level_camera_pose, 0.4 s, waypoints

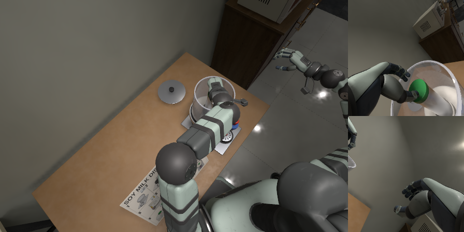R 428 622 524, -54 70 48, -45 -71 54, 32, tips 12 16 104, 18 62 105, 4 61 105, -10 62 102. L 162 662 415, 9 96 26, 11 25 -96, 36, tips 13 -14 105, 20 -64 106, 5 -61 106, -8 -34 55. Base. Camera 1030, -2 91 41, 100 3 0
R607655381446570548455429554032t500500500i500500500m500500500r500500500 L540665354509596526511525404036t500500500i500500500m500500500r500500500 B500500500

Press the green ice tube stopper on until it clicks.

R607655381446570548455429554033t500499500 L541666354501595531498531405021t500493500i500510500m500510500
